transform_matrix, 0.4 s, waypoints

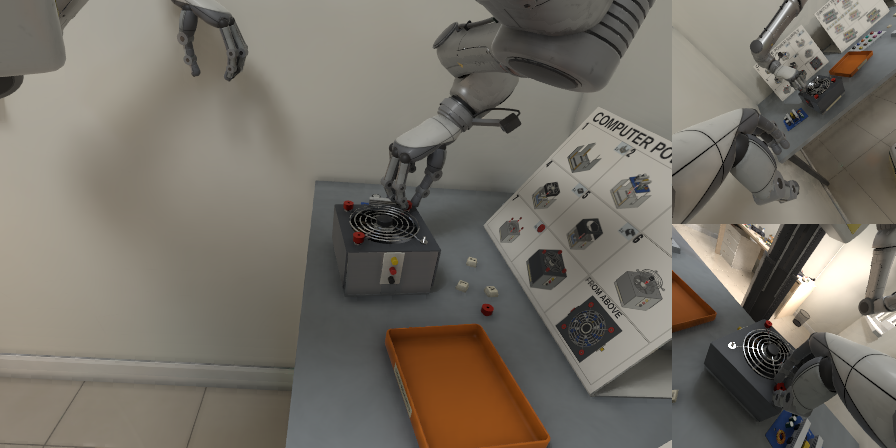R 607 -141 109, -3 4 -100, -86 52 4, 9, tips 16 37 134, 25 63 135, 6 63 135, -11 47 60. L 503 257 270, 0 0 -100, -56 83 0, 49, tips 13 -18 134, 25 -84 135, 6 -84 135, -11 -84 131. Base. Camera -1 -447 438, 69 52 -50, 63 -77 7
right matrix: -0.516 -0.856 -0.029 0.607 -0.856 0.515 0.037 -0.141 -0.017 0.044 -0.999 0.109; gripper: 0.009; thumb: 0.016 0.037 0.134; index: 0.025 0.063 0.135; middle: 0.006 0.063 0.135; ring: -0.011 0.047 0.060
left matrix: -0.829 -0.559 -0.001 0.503 -0.559 0.829 -0.003 0.257 0.003 -0.002 -1.000 0.270; gripper: 0.049; thumb: 0.013 -0.018 0.134; index: 0.025 -0.084 0.135; middle: 0.006 -0.084 0.135; ring: -0.011 -0.084 0.131
base: 0.000 0.000 0.000

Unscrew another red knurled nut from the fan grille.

right matrix: 0.164 -0.985 -0.045 0.606 -0.986 -0.164 -0.003 -0.139 -0.004 0.045 -0.999 0.110; gripper: 0.000; thumb: 0.016 0.048 0.131; index: 0.025 0.060 0.133; middle: 0.006 0.059 0.133
left matrix: -0.830 -0.558 -0.001 0.502 -0.558 0.830 -0.005 0.258 0.004 -0.004 -1.000 0.270; middle: 0.007 -0.084 0.135
base: 0.000 0.000 0.001
